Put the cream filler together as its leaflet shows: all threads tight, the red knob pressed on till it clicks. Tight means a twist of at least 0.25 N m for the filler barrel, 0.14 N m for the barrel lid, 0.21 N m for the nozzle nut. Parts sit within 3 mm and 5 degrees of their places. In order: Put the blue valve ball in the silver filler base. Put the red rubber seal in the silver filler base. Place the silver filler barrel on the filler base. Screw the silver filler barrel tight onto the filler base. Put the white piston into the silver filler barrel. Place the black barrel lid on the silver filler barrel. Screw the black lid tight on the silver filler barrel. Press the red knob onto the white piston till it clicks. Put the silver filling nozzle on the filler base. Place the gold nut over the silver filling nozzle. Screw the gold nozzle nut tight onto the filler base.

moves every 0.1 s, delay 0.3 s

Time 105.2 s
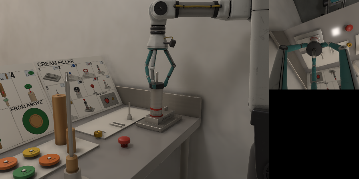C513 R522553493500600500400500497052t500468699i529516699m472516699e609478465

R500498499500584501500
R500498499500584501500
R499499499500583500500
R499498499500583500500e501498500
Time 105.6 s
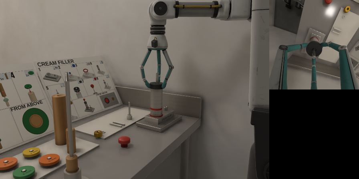C513 R522553493500600500435500576052t500468699i528516699m472515699e609479465

R499498499500584500500
R500498499501584500500i480489494
R500499499501580500500t500512497i485491496m517491496
R500498499500560500500t500504499i495497499m506497499
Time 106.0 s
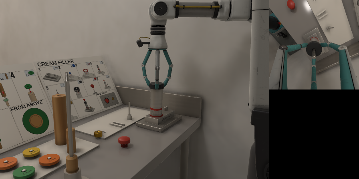C513 R522553493500600500518500598052t500468699i528516699m471515699e609479465

R500498499500537500500t500499500i501500500m499500500
Rt500499500i501500500m499500500
Rt500498500i502501500m499501500
Rt500498500i502501500m499501500
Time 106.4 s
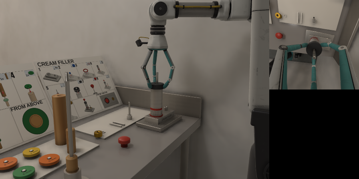C513 R522553493500600500586500552053t500467699i528517699m470515699e609479465

Rt500494500i505503500m496502500
Ri505503500m495503500
Rt500496501i504502500m497503500
R500499498500496500500
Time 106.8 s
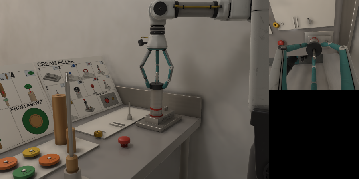C513 R522553493500600500592500538059t500464699i531518699m468517699e609479465

R500499498500475500500
R500499498500451500500
R500499498500431500500
R500498498500422500500e501497500
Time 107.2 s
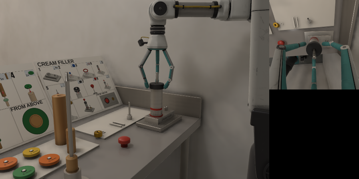C513 R522553493500600500592500539069t500459700i535520699m464520699e609479465

R500498498500418500500
R500498499500417500500
R501499498500416500500t500499500
R501498499500416500500
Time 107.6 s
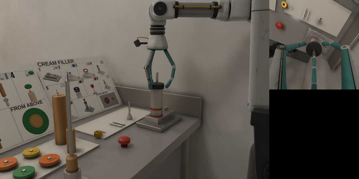C513 R522553493500600500554500584069t500459700i535520699m464520699e609479465

R501498498500416500500
R500498498500417500500
R500499498500417500500
R500499499500416500500e501497500
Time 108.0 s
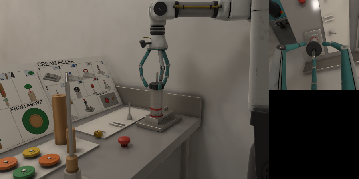C513 R522553493500600500468500595069t500459700i535520699m464520699e609479465

R500499499500416500500
R500498499500416500500
R500498498500416500500
R501499498501416500500
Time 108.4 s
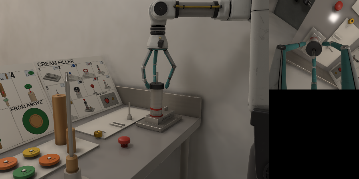C513 R522553493500600500406500535069t500458700i535520699m464520699e610479465

R500499498501417500500
R500499498501417500500
R500498498500417499500
R500498498500416499500t500503500i498499500m502499500e501497500
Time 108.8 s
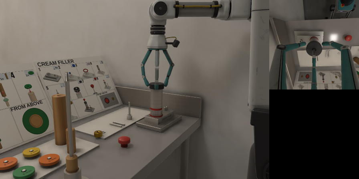C513 R522553493500600500415500448069t500458700i535520699m464520699e610478465

R500499499500416500500t500504500i496498500m504498500
R500498499500420500500t500509498i489494498m511494498
R501498498500440500500t500504500i497498500m503498500
R501498498501468500500t500504500i501500500m503498500
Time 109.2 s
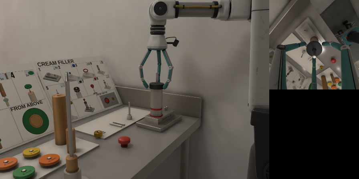C513 R522553493500600500487500401069t500459700i535520699m465520699e609479465

R500499499501508500500i497497500m504498500
R500499499500543500500t500509498i487492497m513493497
R500499499500567500500t500515496i478487494m521488494
R500499499500578500500t500516496i477488494m522487494
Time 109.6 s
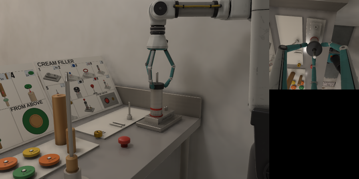C513 R522553493500600500554500416057t500466699i531518699m470517699e609478465

R500499498500581500500m522487494
R500499498501583500500m521486494e501498500
R500499498501583500500
R500499498500584500500
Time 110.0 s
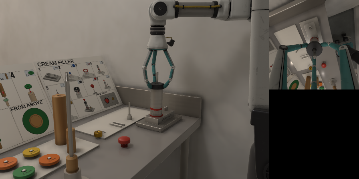C513 R522553493500600500502500400052t500468698i529516699m472517699e609479465

R500499498500584501500
R500499498500584501500
R500499498500584500500
R499499498500584500500
